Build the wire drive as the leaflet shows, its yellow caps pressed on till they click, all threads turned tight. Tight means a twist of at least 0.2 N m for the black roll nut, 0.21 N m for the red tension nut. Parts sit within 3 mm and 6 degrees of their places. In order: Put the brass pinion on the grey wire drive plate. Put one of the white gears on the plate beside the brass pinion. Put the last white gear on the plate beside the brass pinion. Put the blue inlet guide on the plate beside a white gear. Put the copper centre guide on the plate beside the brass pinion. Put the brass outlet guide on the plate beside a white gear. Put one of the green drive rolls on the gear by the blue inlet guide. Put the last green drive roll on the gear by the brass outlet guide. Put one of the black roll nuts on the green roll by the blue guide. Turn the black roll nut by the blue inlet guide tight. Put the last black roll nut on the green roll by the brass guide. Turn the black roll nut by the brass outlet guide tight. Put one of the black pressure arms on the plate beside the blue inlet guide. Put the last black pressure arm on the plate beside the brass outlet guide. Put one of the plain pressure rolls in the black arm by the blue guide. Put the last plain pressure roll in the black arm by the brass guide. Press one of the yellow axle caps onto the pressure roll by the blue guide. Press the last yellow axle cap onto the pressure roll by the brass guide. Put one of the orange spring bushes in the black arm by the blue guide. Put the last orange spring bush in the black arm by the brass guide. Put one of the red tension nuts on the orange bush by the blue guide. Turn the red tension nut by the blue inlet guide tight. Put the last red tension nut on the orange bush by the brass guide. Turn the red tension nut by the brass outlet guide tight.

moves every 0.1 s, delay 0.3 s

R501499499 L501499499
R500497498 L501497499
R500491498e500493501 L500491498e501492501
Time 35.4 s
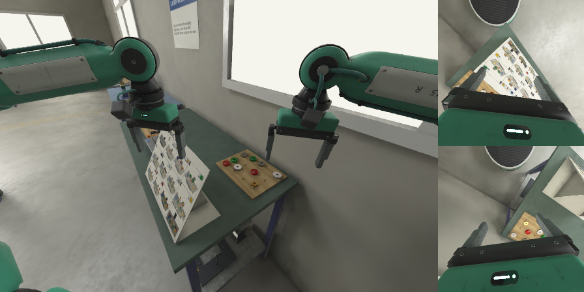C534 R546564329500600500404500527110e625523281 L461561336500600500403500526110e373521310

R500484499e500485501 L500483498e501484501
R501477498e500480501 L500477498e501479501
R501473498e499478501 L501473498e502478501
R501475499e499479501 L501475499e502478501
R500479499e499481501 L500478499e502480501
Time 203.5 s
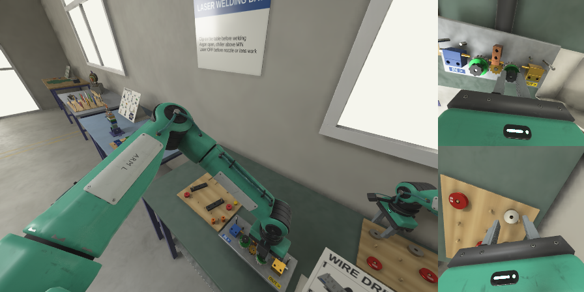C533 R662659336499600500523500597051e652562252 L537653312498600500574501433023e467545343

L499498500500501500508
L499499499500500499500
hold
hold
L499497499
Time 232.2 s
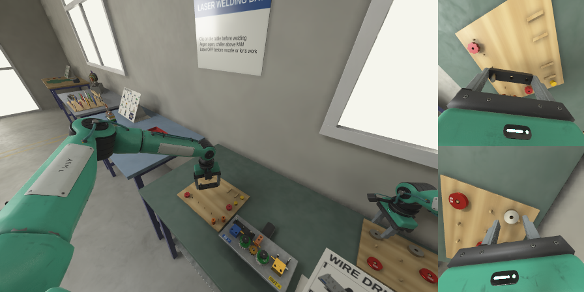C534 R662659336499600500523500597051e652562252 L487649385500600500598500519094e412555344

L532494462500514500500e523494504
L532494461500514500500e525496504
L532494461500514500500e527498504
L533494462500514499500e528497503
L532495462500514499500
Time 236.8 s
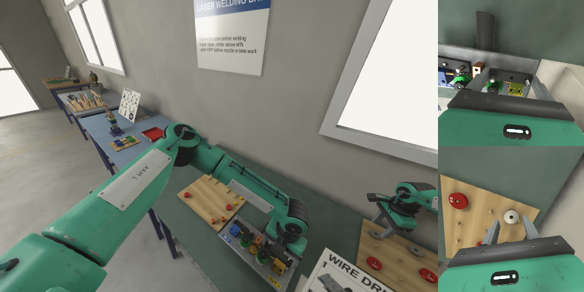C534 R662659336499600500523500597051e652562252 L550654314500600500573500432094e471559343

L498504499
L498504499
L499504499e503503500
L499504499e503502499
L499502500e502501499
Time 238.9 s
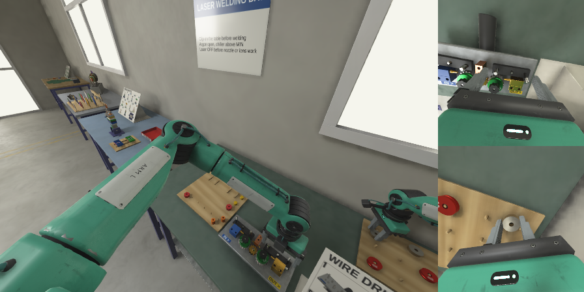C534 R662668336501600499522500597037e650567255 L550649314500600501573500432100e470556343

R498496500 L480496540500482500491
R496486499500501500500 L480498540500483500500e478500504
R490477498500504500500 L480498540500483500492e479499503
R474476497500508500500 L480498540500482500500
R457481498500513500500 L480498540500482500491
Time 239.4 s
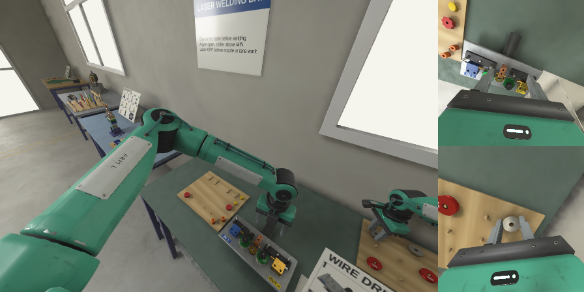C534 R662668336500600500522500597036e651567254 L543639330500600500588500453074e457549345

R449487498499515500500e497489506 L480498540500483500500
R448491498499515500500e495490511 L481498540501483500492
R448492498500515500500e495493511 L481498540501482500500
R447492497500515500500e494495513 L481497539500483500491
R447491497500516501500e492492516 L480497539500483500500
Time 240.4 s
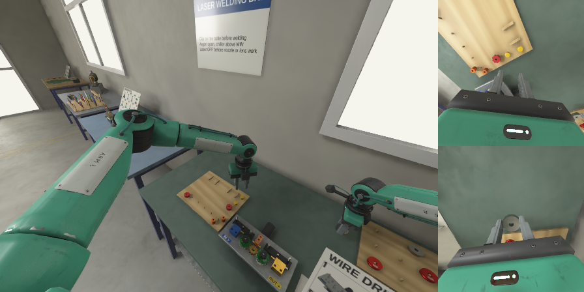C534 R617654334500600500565500576036e649555258 L523637376500600499598500519033e439551347

R448492497500516500500 L494499508
R447492497500516501500e480496527 L497498502500499500500
R447492498500515501500e477495529
R448491498500515500500
R448491497500515500500
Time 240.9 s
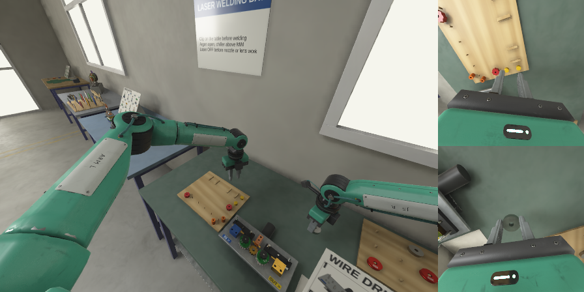C534 R589651334501600500584500554036e642553270 L517637388500600500593500537029e438552347

R448492497500515500500 L499500499
R448492498500516500500
R448492497500516500500e467498528
R449492497500515501500e465496526
R452494498500514501500
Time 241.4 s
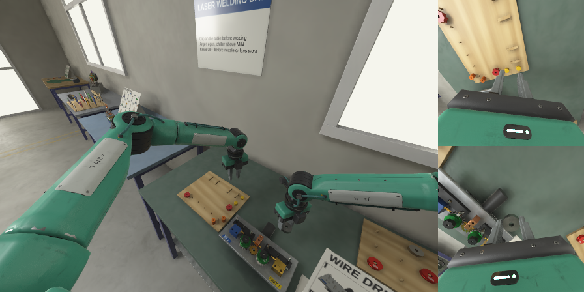C534 R560646333500600500596500527036e629550286 L517637388500600500593500537029e438552347

R462500498500511500500
R474506498500508500500
R486510498500505501500
R496509499
R501504499501500500500
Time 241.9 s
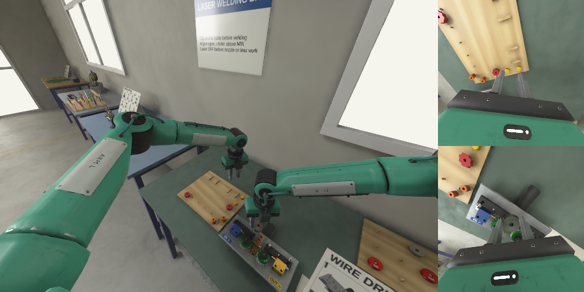C534 R534644332500600499600500501036e611549299 L517636388500600500593500537029e439552347

hold
R500499498
hold
hold
hold
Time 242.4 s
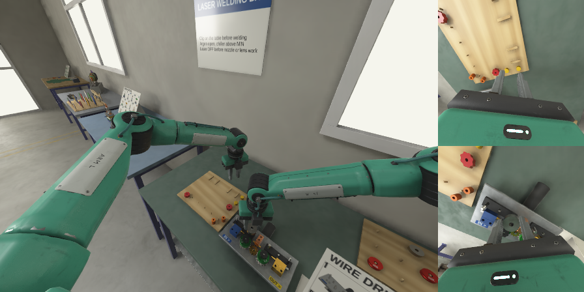C534 R531648332500600500600500496036e608552301 L517637388500600500593500537029e438552347

R501499499 L501499499
R501500499 L502499498
R501500499
hold
hold
hold
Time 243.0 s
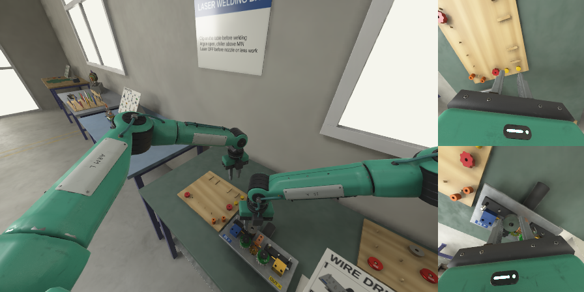C534 R531648332500600500600500496036e608552301 L518637388500600500593500537029e439552347

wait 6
R500501498
R500502498
R499503498
R499504498
R500504499
R500504499
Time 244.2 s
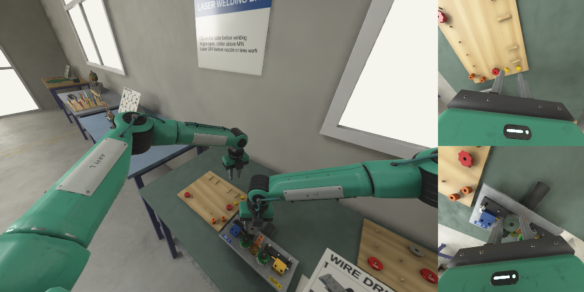C534 R531649332500600500600500496036e608552301 L518637388500600500593500537029e439552347

R500504499
R500504499
R500504499
R500504499
R500504499
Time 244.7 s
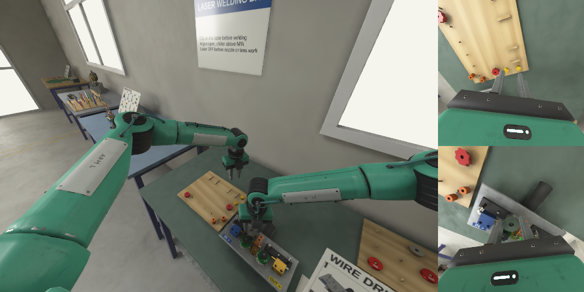C534 R531652332500600500600500496036e608554301 L518637388500600500593500537029e439552347

R500503499
R500501499
R500500499
hold
hold
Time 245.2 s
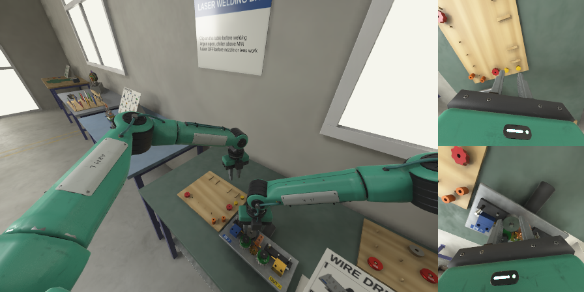C534 R531655332500600500600500496036e608556302 L518637388500600500593500537029e439552347

R500500499500500500510
R500500499500500500507
hold
R499500499
hold
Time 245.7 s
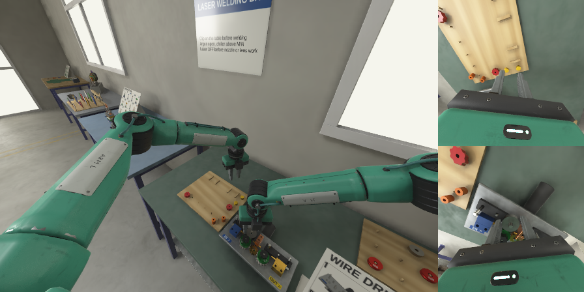C534 R531655332500600500600500496046e608556302 L518637388500600500593500537029e439552347

hold
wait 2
R499498499
R499488499
R502476499
R518474497500499499500
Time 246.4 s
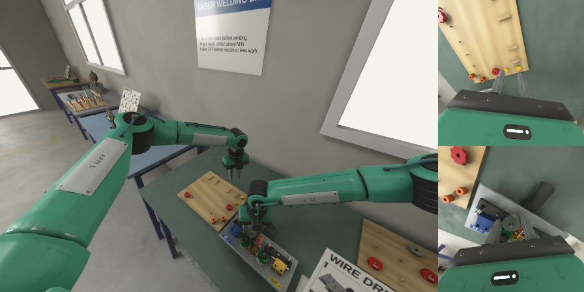C534 R531655332500600500600500497043e608556302 L518637388500600500593500537029e439552347

R536480496500497499500e528483481
R548490495500496500500
R553498495500496500500
R554503495500496500500 L500499499
R553503495500495500503
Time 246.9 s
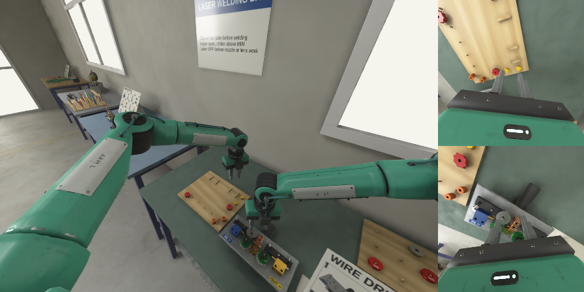C534 R539645331501600500600499499043e615549296 L518637388500600500593500537029e439552347

R553502495500495500500e530500469
R553502495500496500500
R553503495500496499500
R553503495500496499500
R553502495500496500500e521502468
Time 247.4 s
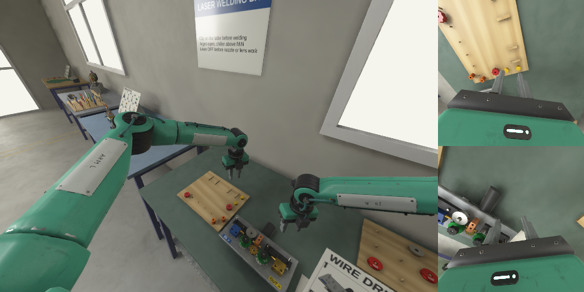C534 R568646329500600500600500507046e635549279 L518637388500600500593500537029e438552347

R553502495500496500500e517502471
R552502496500496499500e515504473
R552502495500496499500e515508471
R552502495500496500500e513512473
R553502495500496500500e510510477
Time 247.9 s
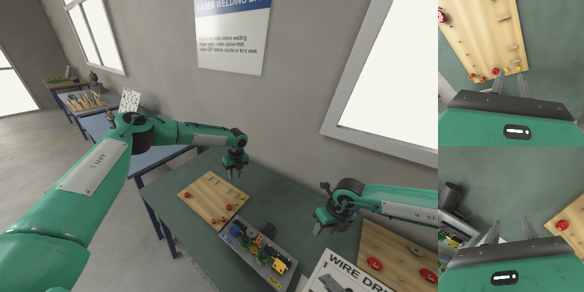C534 R598648327500600500599500515046e648550260 L518637388500600500593500537029e438552347

R553503495500496499500e508506479
R552503495500496499500e506506483
R552502495500496499500e505505485
R552501496501496499503e503503490
R552502496501496500500
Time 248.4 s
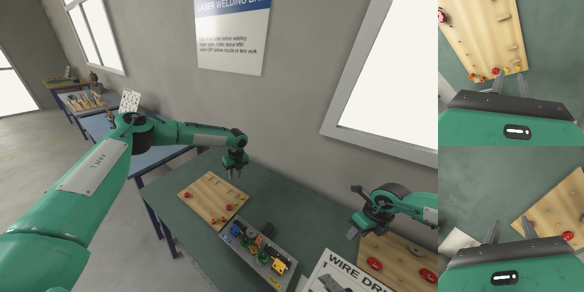C534 R628650324500600500597500523046e655554244 L518637389500600500593500537029e438553348

R552501495500496500500
R552501495500496499500
R552502495500496499500
R551502495500496499500
R549502496500496499500e498507512
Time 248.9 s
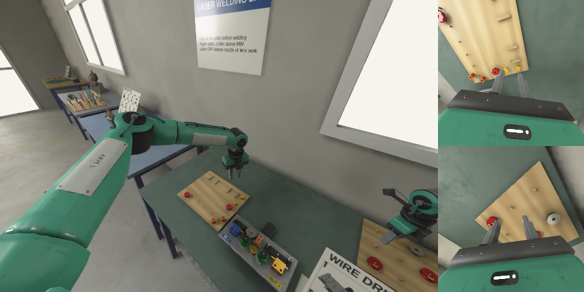C534 R657651322499600500595501531049e657557236 L517636389500600500593500537029e438552347

R539506497500497500500e496507513
R528511497500497500500e495508514
R515513498
R504510499
R498505499
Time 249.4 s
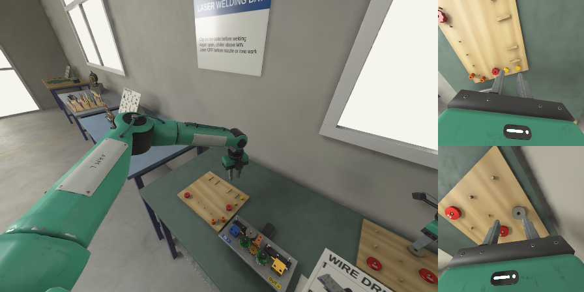C533 R684655319499600500593501538049e656561238 L517637389500600500593500537029e438553348

R498500499501500499500
hold
hold
hold
hold
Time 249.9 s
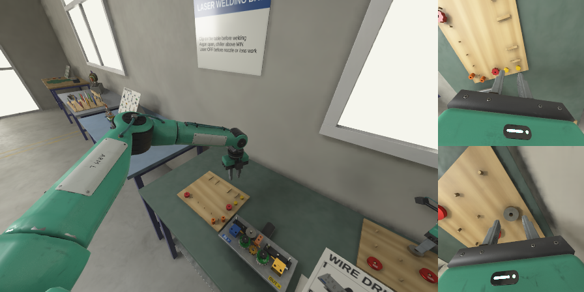C534 R689659319500600500592500539049e656563241 L517637388500600500593500537029e438552347

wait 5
R497498499
hold
hold
R499498499
hold
hold
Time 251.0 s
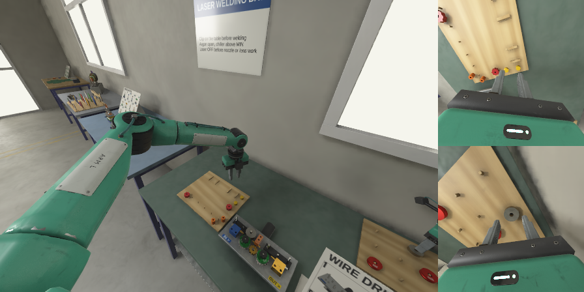C534 R688659319500600500592500539049e656563240 L517637389500600500593500537029e438552348

R499505499
R500512499
R500514499
R499512499
R499510498
R499508498
R499504499499500500500
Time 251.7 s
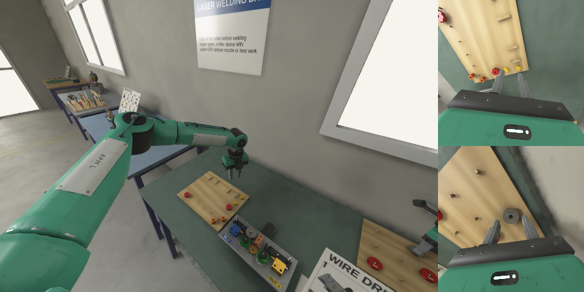C534 R689664319500600500592500539049e655565242 L517637389500600500593500537029e438552348

hold
hold
R498498499500500500479
hold
hold
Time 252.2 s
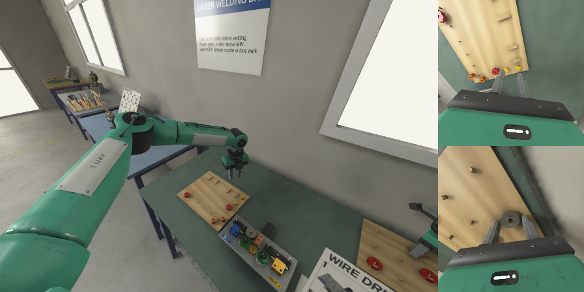C534 R689668319500600499592500539049e655568244 L517637389500600500593500537029e438552347

hold
R499497499
R496488499500499499500
R491477499500498499500
R475475498500494500500
R458481498500489500500
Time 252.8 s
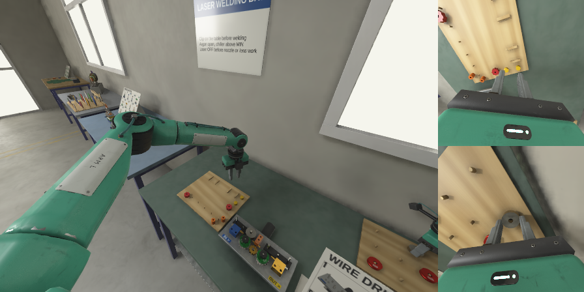C534 R689668319500600499592501539039e655567244 L517637388500600500593500537029e438552347

R450487499500487500500
R448490500500487501500e500491497
R447492499500487501500e500492499
R447492499500487500500e499493503
R447492499500487500500
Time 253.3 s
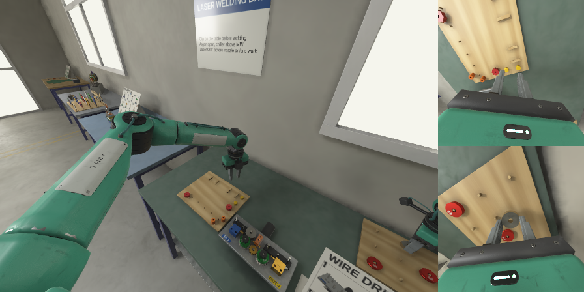C533 R673658319501600500585499552039e657561236 L517637389500600500593500537029e438552348

R447492499500487500500
R447492499500487501500
R447493498500487501500
R447493499500487500500e495494518
R447492499500487500500
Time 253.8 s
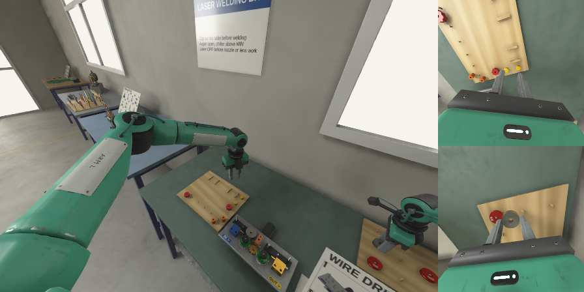C534 R644654319501600500570499572039e657557236 L517636389500600500593500537029e438552347

R447492499499487500500
R447493499499487500500
R447492499500487500500e488495530
R447492499500487501500e488494529
R448492499500487501500e484496533
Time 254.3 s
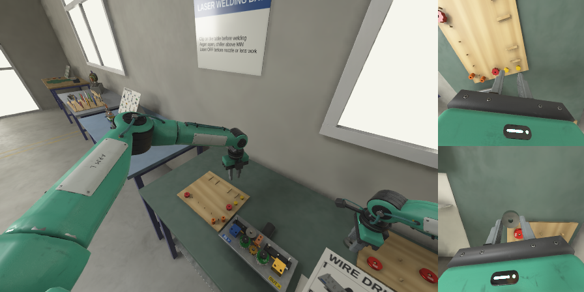C534 R616651319501600500549500587039e655555245 L517637389500600500593500537029e438553348

R447493498500487500500e482496535
R447492499500487500500
R447492499500487500500
R447493499500487500500
R448493498500487500500e471497537
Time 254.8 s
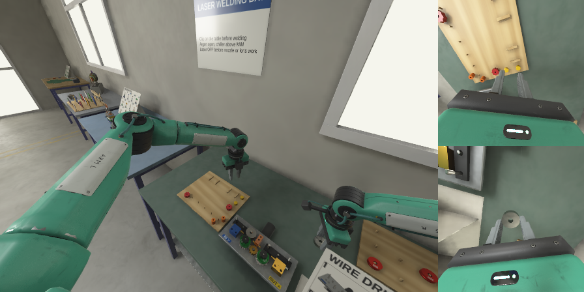C534 R587648319501600500526500597039e647552261 L518637388500600500593500537029e438553347

R449493499500488501500e470495535
R451493499500488501500
R460499498500490500500
R472507498501493500500
R485510499501496501500
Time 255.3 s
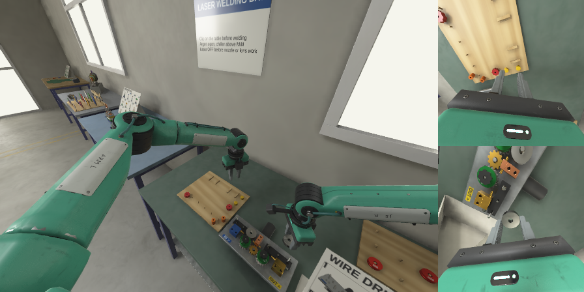C534 R559644319501600500502500600039e633550281 L518637388500600500593500537029e439553347

R495509499
R500505499
hold
R500499499
hold
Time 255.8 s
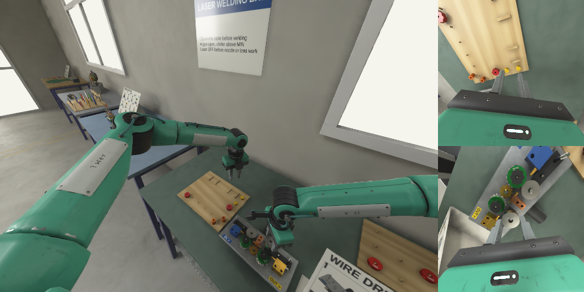C534 R546648319500600500490500599039e625553290 L518637388500600500593500537029e439553347

hold
hold
R500499499
R500500499
hold
R500499499
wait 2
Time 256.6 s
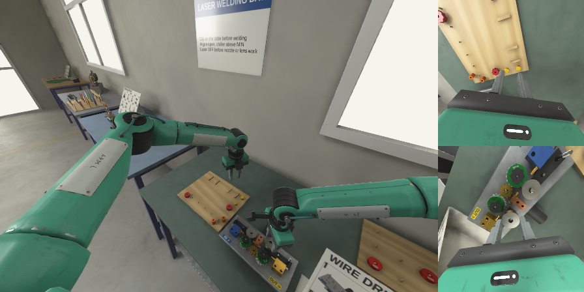C534 R546649319500600500490500599039e625553290 L518637388500600500593500537029e439553347

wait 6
R498499498
R498500497
R499502498
R499504499
R499505499
R500504499
R500504499
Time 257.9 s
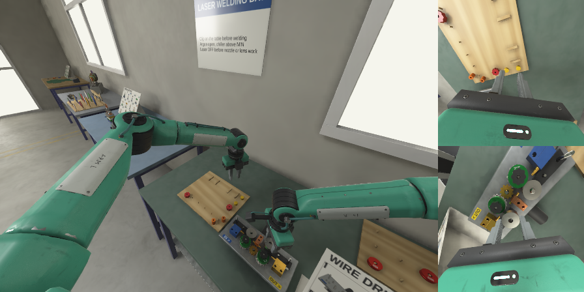C534 R546649318500600500490500599039e625554290 L518637388500600500593500537029e439553347

R499504499
R499504499
R500504499
R500504499
R500504499
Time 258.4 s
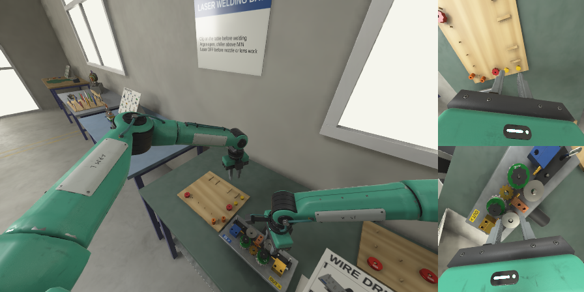C534 R545652318500600500490500599039e624556290 L518637388500600500593500537029e439553347

hold
R500500499
R499500499
hold
hold
